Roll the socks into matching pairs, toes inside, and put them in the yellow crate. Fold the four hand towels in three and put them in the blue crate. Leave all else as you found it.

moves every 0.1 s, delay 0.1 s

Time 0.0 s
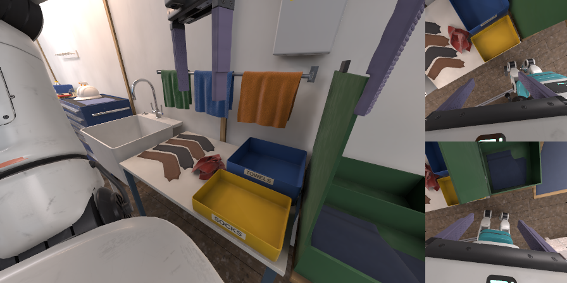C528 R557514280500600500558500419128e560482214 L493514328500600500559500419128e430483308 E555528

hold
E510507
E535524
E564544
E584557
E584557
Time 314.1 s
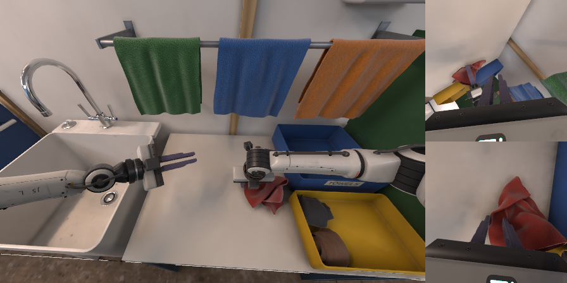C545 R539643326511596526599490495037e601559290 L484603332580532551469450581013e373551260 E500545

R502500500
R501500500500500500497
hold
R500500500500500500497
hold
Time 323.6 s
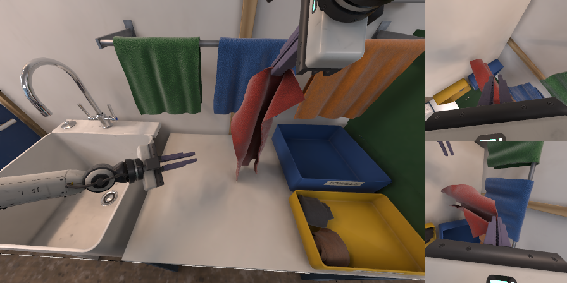C545 R536530336503567575504425566003e606505280 L484603332580532551469450581013e373551260 E500545

hold
hold
hold
hold
hold
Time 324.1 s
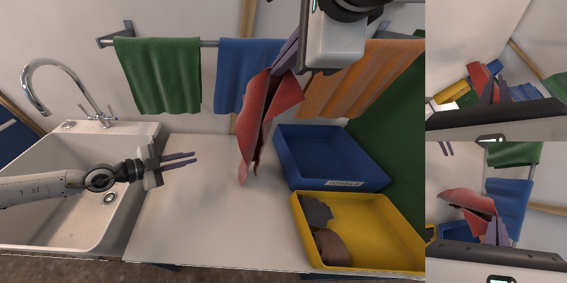C545 R536530336503567575504425566003e606505280 L484603332580532551469450581013e373551260 E500545

hold
hold
hold
hold
hold
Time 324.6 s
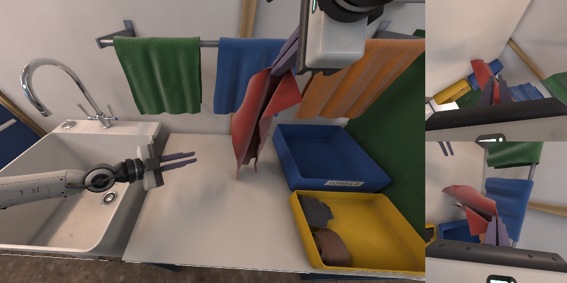C545 R536530336503567575504425566003e606505280 L484603332580532551469450581013e373551260 E500545

hold
hold
hold
hold
hold
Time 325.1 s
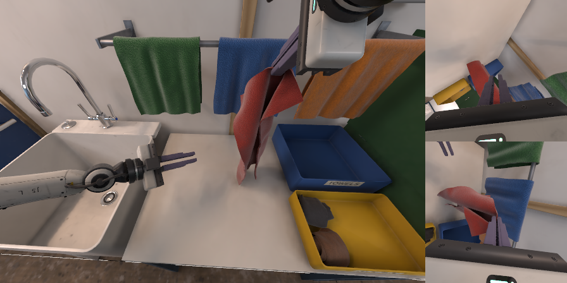C545 R536530336503567575504425566003e606505280 L484603332580532551469450581013e373551260 E500545

hold
hold
hold
hold
hold
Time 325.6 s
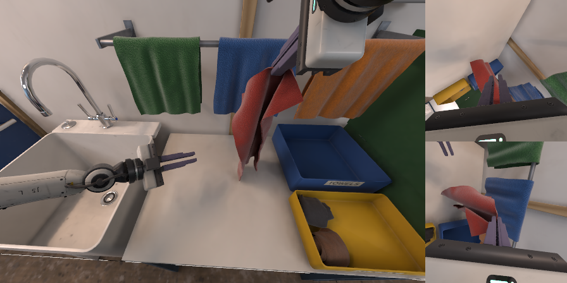C545 R536530336503567575504425566003e606505280 L484603332580532551469450581013e373551260 E500545

hold
hold
hold
hold
hold
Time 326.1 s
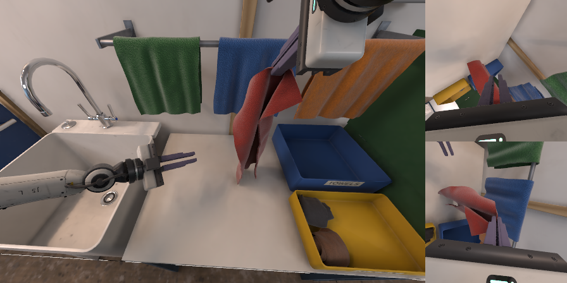C545 R536530336503567575504425566003e606505280 L484603332580532551469450581013e373551260 E500545

hold
hold
hold
hold
hold
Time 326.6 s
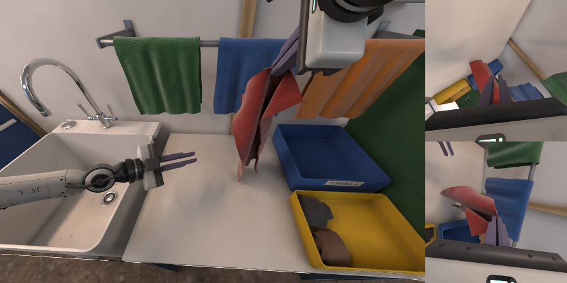C545 R536530336503567575504425566003e606505280 L484603332580532551469450581013e373551260 E500545

hold
hold
hold
hold
hold
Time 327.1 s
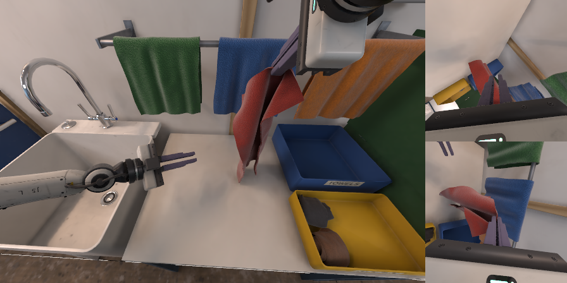C545 R536530336503567575504425566003e606505280 L484603332580532551469450581013e373551260 E500545

hold
hold
hold
hold
hold
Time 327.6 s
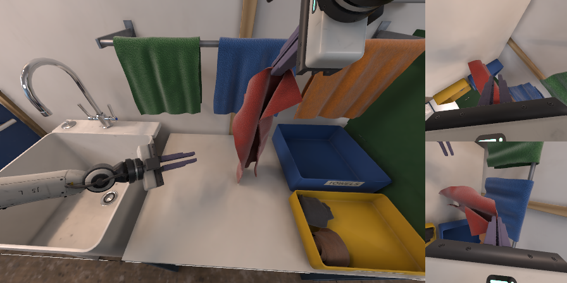C545 R536530336503567575504425566003e606505280 L484603332580532551469450581013e373551260 E500545

hold
hold
hold
hold
hold
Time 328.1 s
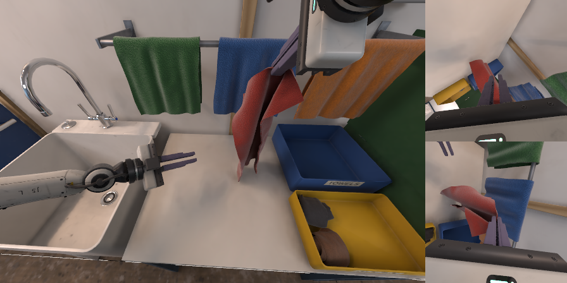C545 R536530336503567575504425566003e606505280 L484603332580532551469450581013e373551260 E500545

hold
hold
hold
hold
hold
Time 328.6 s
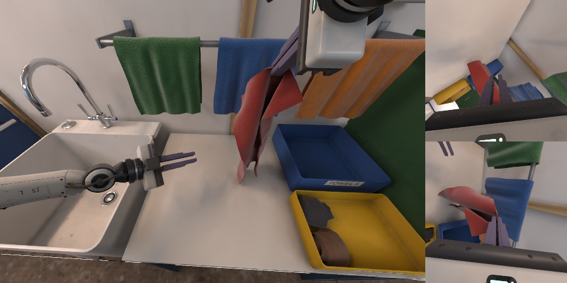C545 R536530336503567575504425566003e606505280 L484603332580532551469450581013e373551260 E500545

hold
hold
hold
hold
hold
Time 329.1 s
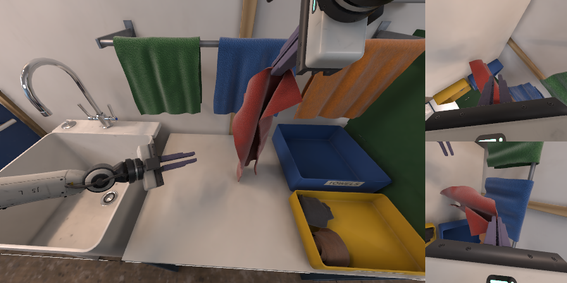C545 R536530336503567575504425566003e606505280 L484603332580532551469450581013e373551260 E500545

hold
hold
hold
hold
hold
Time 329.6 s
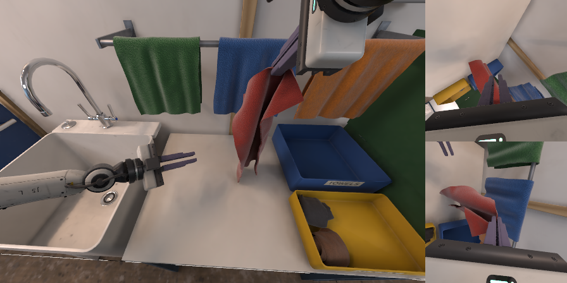C545 R536530336503567575504425566003e606505280 L484603332580532551469450581013e373551260 E500545

hold
hold
hold
hold
hold
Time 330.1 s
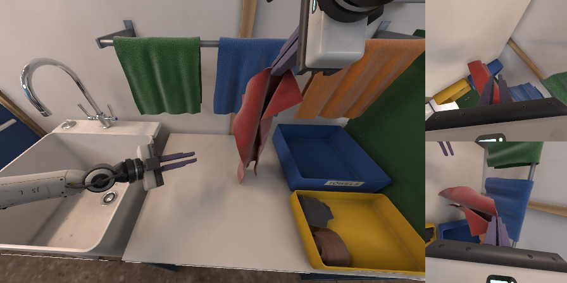C545 R536530336503567575504425566003e606505280 L484603332580532551469450581013e373551260 E500545

hold
hold
hold
hold
hold
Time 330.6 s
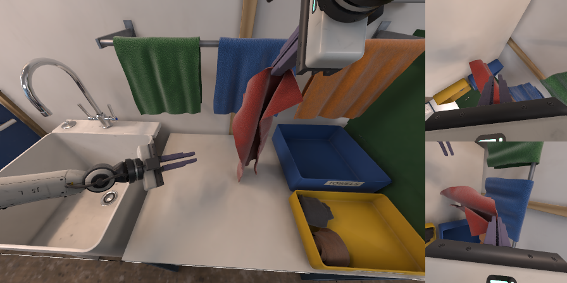C545 R536530336503567575504425566003e606505280 L484603332580532551469450581013e373551260 E500545

hold
hold
hold
L500500500499500500500
L500499501498499499500
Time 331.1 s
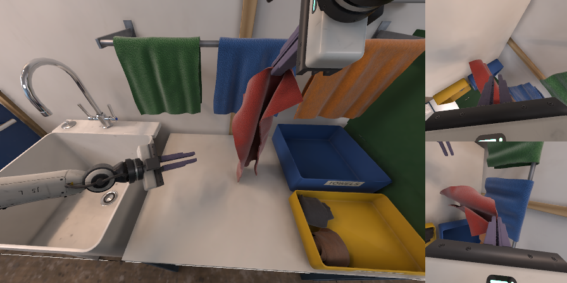C545 R536530336503567575504425566003e606505280 L484603332580532551469450581013e373551260 E500545

L499498502497498498500
L499498503496497497500
L498498504495496496500
L498497505493495495500
L497497505492494494500e499501498
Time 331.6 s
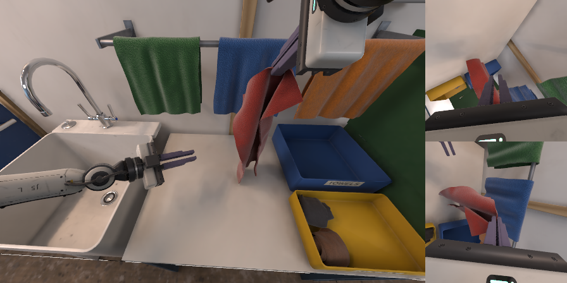C545 R536530336503567575504425566003e606505280 L483602333579532553462459583013e373550260 E500545

L497496506491494493500e499506496
L496496507489493492500e499504497
L495496508489492491500e499499499
L495496508488491490500e499499499
L494496508486491489500e499500498
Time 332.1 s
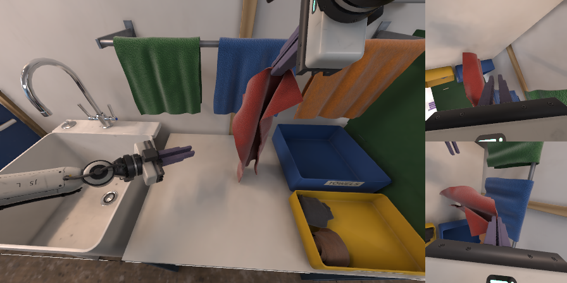C545 R536530336503567575504425566003e606505280 L481600337576530557445483582013e372550259 E500545

L493498508485490489500e499501498
L493498509485489488500
L493499508484489487500
L492499509483489487500e499501498
L491499509482489487500e499502497
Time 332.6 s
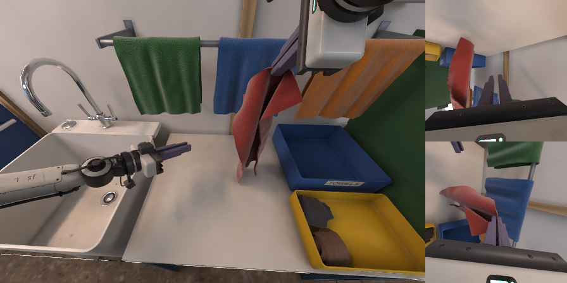C545 R536530336503567575504425566003e606505280 L477599342571531563430521569013e372551259 E500545

L491501507481488486500e499502497
L492503505480488485500e499501498
L493503504480488485500e499501498
L492503504479488485500e500502498
L493504502478489485500e500502498
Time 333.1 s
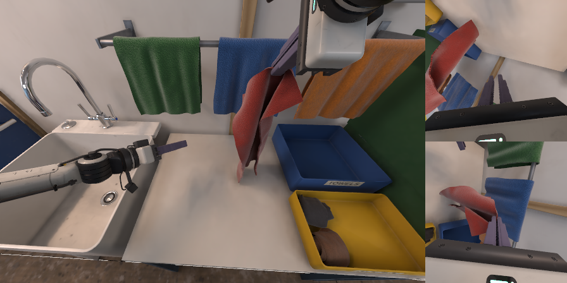C545 R536530336503567575504425566003e606505280 L472600345566536566430562536013e372552257 E500545

L495505500478489485500
L496504498478489484500
L497504496478489484500e499501497
L499504495478490484500e499505496
L501503494478491484500e499503497
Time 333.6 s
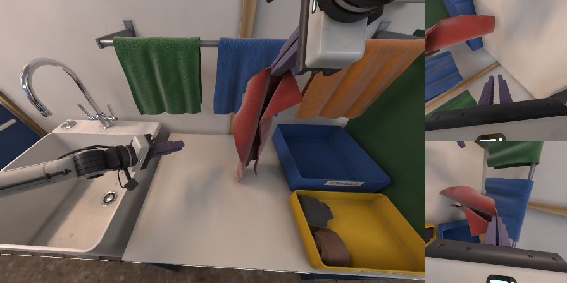C545 R536530336503567575504425566003e606505280 L470602345564542564448585496013e371552256 E500545

L501501493478491485500e500502498
L503499492479491485500e498499497
L505499490479492484500e499500498
L505497490479493484500e499501497
L506495491480494485500e499500498
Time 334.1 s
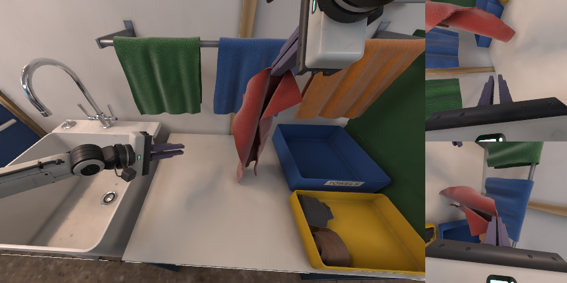C545 R536530336503567575504425566003e606505280 L472602340569547555483584449013e371553254 E500545

L507493491481494485500e500500499
L508492491482495486500e499501498
L508491490483496486500
L507490491484496486500
L507489493485496487500
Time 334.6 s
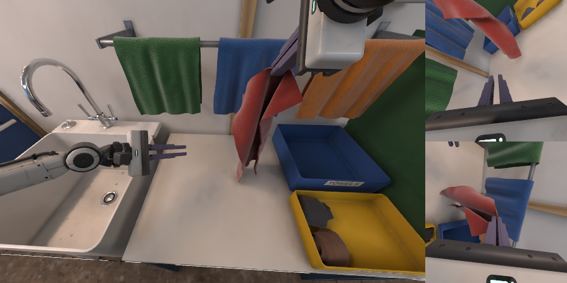C545 R536530336503567575504425566003e606505280 L475598335577544546511562422013e370553253 E500545

L507488493486497488500
L507488494487498489500
L506489495488498490500e500498501
L505489495490498490500e500498500
L504489496491498491500
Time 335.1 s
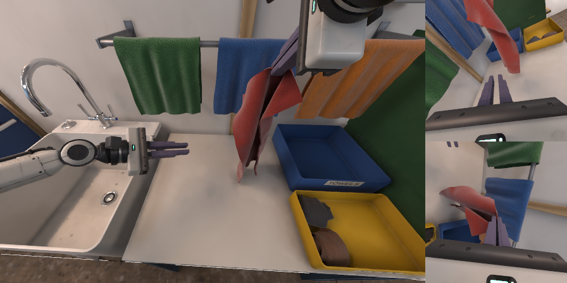C545 R536530336503567575504425566003e606505280 L479591332583537541527536411013e370553252 E500545

L503491497492499493500
L503492498494499494500
L502493499495499495500
L501495498496499496500
L501497499
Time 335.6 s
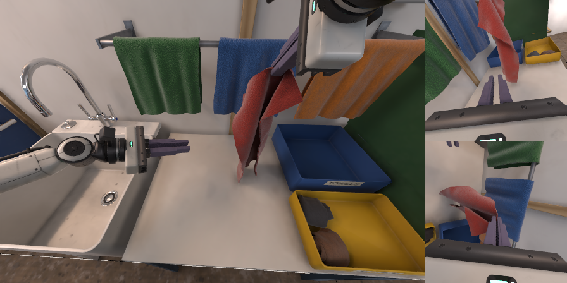C545 R536530336503567575504425566003e606505280 L480587330587532538533520408013e370554252 E500545

L501498500499500499500
hold
hold
R498499499500493499490 L499493499499502501539
R497499498500487499500 L498484499498503502500e499489503
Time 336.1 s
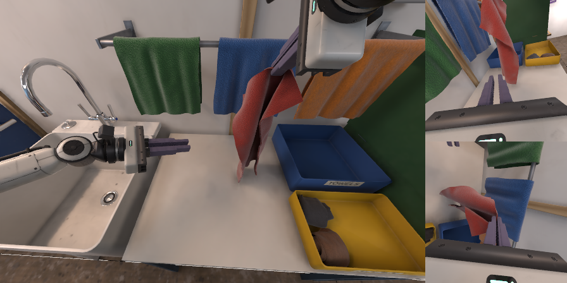C545 R536530336502567575502425567003e606505280 L481586330587531537533518407013e370554251 E500545

R497500498500485500500 L498481500498503502500e499486504
R496500498500484501500 L499481500498504502500
R495500498500484500500 L499482499498504502500
R496500498500485500500 L500482499498504502500
R496500498501485500500 L501482498498504502500
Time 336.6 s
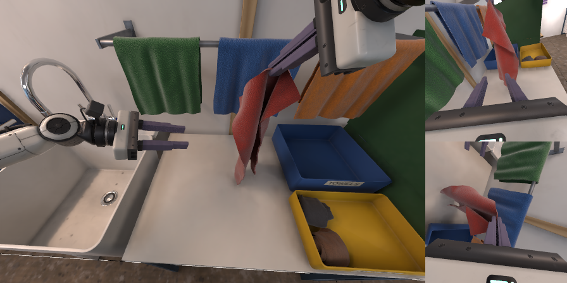C545 R534530335481567572483426565003e615512276 L480575330588536530526515405052e370549254 E500545

R496500498500484500500 L501482498498504502500
R496500498500484500500 L501482498498503502500
R496500498500485500500 L502482498498503502500
R496499498500485500500 L503483497498504502500
R496500498500485500500e507507493 L503483497498504502500
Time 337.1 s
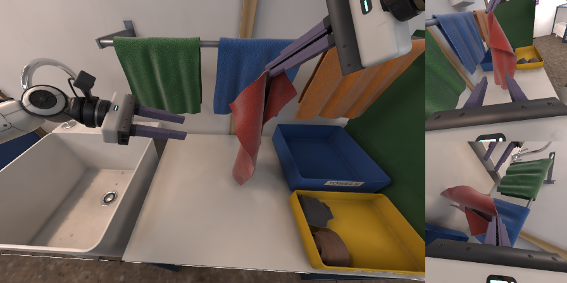C545 R532530334461567563465426557003e621519272 L481565328588541522519513403052e371545257 E500545

R496500498500485500500 L503483497498504502500
R496500498501484500500 L504483496498504502500
R496500498501485500500 L504483497498504502500
R496500498500485500500 L505483496498504502500
R496500498500484500500 L505484496498503502500
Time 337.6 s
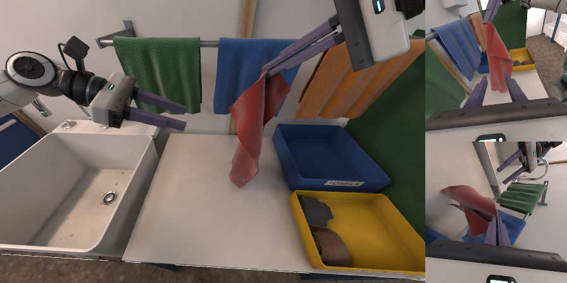C545 R529530333444566550450425544003e624524270 L483556327588545514511509401052e373542263 E500545

R496500498500484500500 L506484495497503502500e505490510
R496500498500485500500 L506483495497504502500e506490511
R496500498500485500500e498500503 L506484495498504502500e507491510
R496500498501485500500e494504508 L507485495498503502500e506490510
R496499498501485499500e492506512 L508484494498504502500
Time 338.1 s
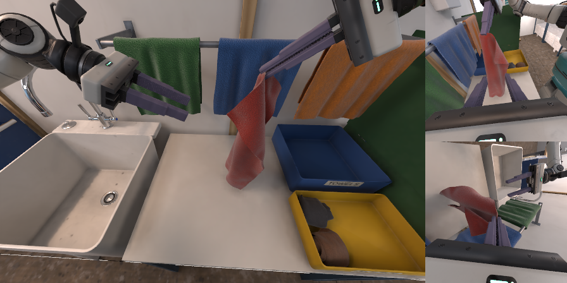C545 R527530332432566531440425527003e623526272 L486547324587549506504505400052e377537268 E500545

R496501498500485499500 L508484494498504502500
R496500498500485500500 L508485494498503502500
R496500498500485500500 L509485493498503502500
R496500498500486500500 L509486493498504501500
R497500499501491500500 L505491496
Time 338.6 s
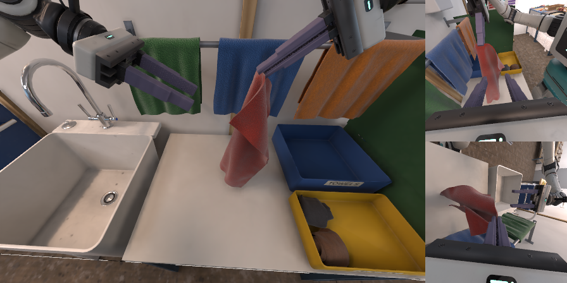C545 R525530331426567510434425509003e618529279 L491538320585553498497501400052e382532274 E500545

hold
L500499499500500500500
hold
hold
hold
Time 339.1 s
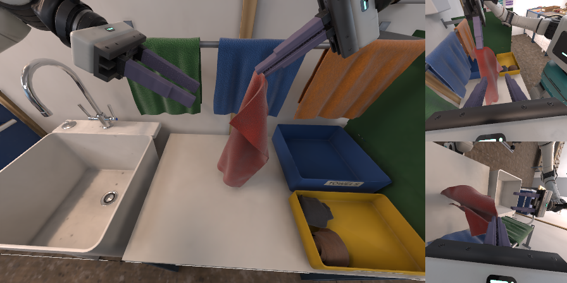C545 R525530330426567507434425505003e616529281 L491537319585553496496500400052e383531276 E500545

hold
hold
hold
hold
hold
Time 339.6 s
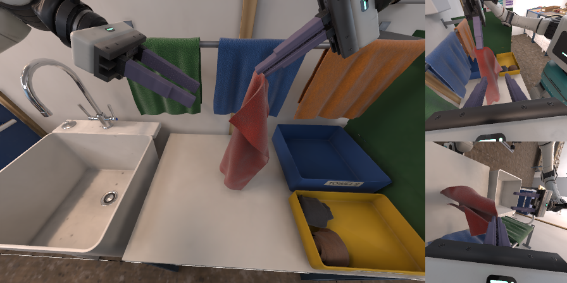C545 R525530330426567507434425505003e616529281 L492537319585553496496500400052e383531276 E500545

hold
hold
hold
hold
hold
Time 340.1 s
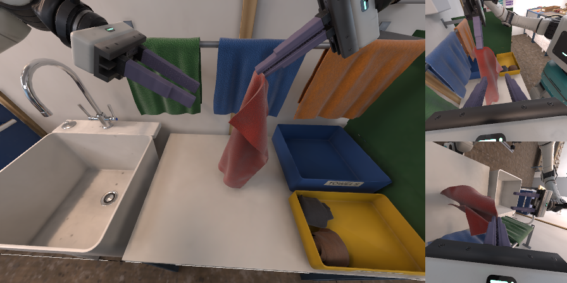C545 R525530330426567507434425505003e616529281 L491537319585553496496500400052e383531276 E500545

hold
hold
hold
hold
hold
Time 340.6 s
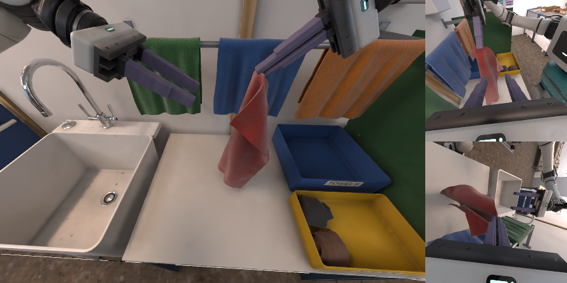C545 R525530330426567507434425505003e616529281 L491537320585553496496500400052e383531276 E500545

hold
hold
hold
hold
hold
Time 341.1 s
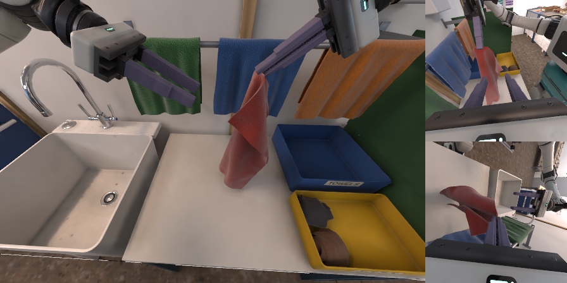C545 R525530330426567507434425505003e616529281 L491537320585553496496500400052e383531276 E500545

hold
hold
hold
hold
hold
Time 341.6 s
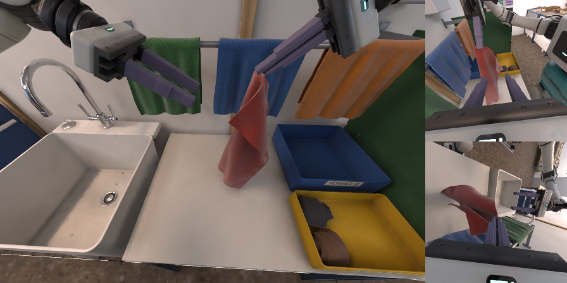C545 R525530330426567507434425505003e616529281 L491537319585553496496500400052e383531276 E500545

hold
hold
hold
hold
hold
hold
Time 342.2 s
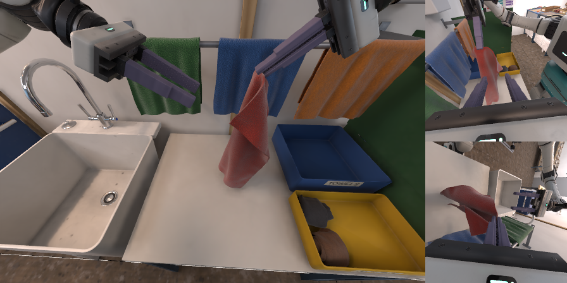C545 R525530330426567507434425505003e616529281 L491537319585553496496500400052e383531276 E500545

hold
hold
hold
hold
hold
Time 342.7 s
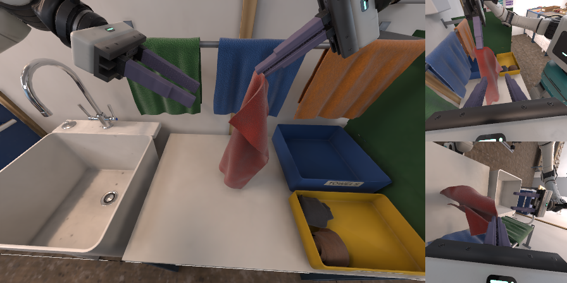C545 R525530330426567507434425505003e616529281 L491537319585553496496500400052e383531276 E500545

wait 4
L511504499500500504486
L521508497501500507500
L526509496501500508500
L525508497500500508500
L524508497500500508500e521483514
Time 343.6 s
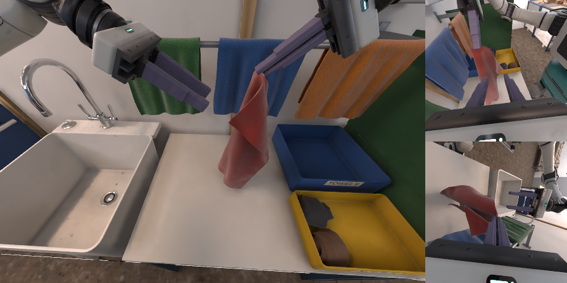C545 R525530330426567507434425505003e616529281 L499540319580560496495500400038e388527281 E500545

L524509497501500508500
L520510498501500505500
L515511499
L512512499
L512512499
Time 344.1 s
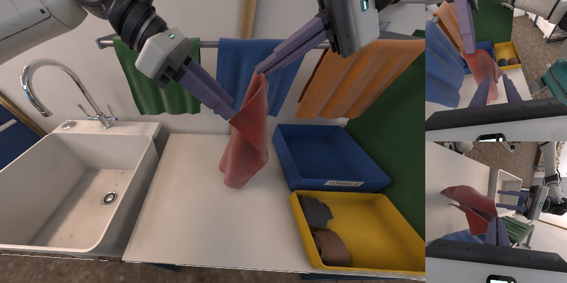C545 R525530330426567507434425505003e616529281 L511545317573568496495500400038e398522287 E500545

L513512499
L512511499
L507507500
hold
L500500500
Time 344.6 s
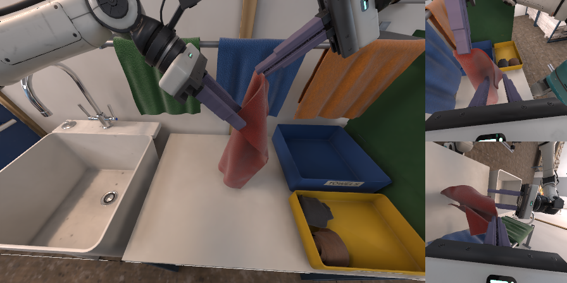C545 R525530330426567507434425505003e616529281 L517551317573568496495500400038e401524290 E500545

hold
L500500500500499500462
hold
L500500500500500500500
hold
hold
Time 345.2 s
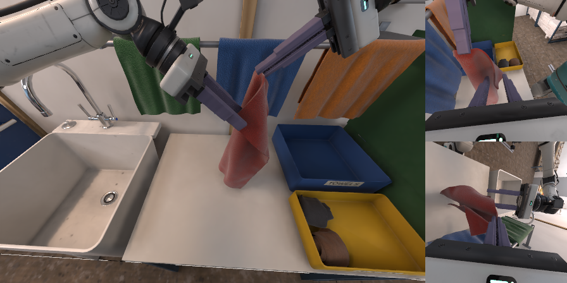C545 R525530330426567507434425505003e616529281 L517551317573568497496500400030e401524290 E500545

hold
hold
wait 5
R501500501499506500500 L497497503504499503500
R501500502499512501500 L495494506508497505500
R502499501500514502500 L494492506509497506500e500480494
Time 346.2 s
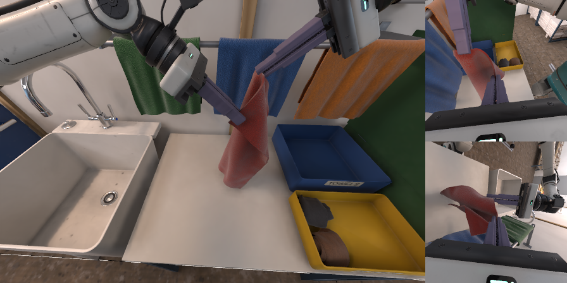C545 R525530331426567509434425508003e617529280 L517550318572569499496502400003e401523289 E500545

R502500501500514502500 L494493507509497506500
R502500502499514501500e510495487 L494493508510497506500
R501500502499514501500 L495493508510496506500
R501500502500514501500 L494493507510496505500
R502500502500514502500 L494493507510497505500
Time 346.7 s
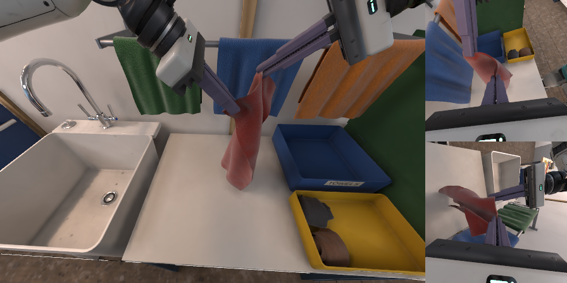C545 R525530332429565528440424526003e622528273 L513546322563576516501520402003e402513287 E500545

R502500502499514502500 L494493508509497506500
R502500502499514502500 L495494507509497506500
R502500502500514501500 L495493507510497506500
R501500502500514501500 L494492507510497506500
R501500502500515502500 L494493507510496506500
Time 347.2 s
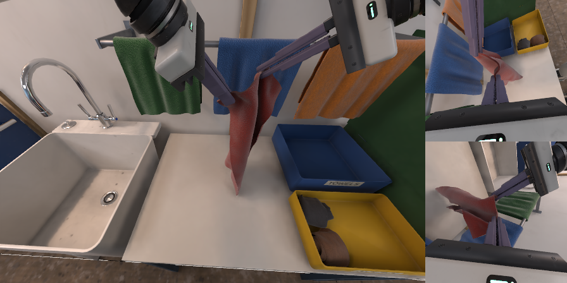C545 R526530333436563544451423540003e625526270 L510543325554578532504536407003e403506284 E500545

R502500502500514502500 L495494507509496506500
R502500502500514501500 L495493507509497506500
R501500502500514501500 L494493507510497506500
R501500502500514501500 L494493507510497505500
R502500502500514502500e494488503 L494493507510497505500e505487493
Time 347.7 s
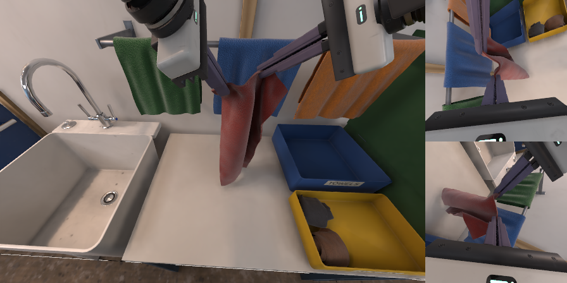C545 R527530334451561562467421552003e624523270 L507539330541576550504554416003e406499282 E500545

R502501502501515502500 L494493508510496506500
R502500502501515501500 L495493507509497506500
R501500502500514501500 L495493507509497506500
R501500502500514501500 L494493508510497506500
R501501502501514501500 L494493507510497506500
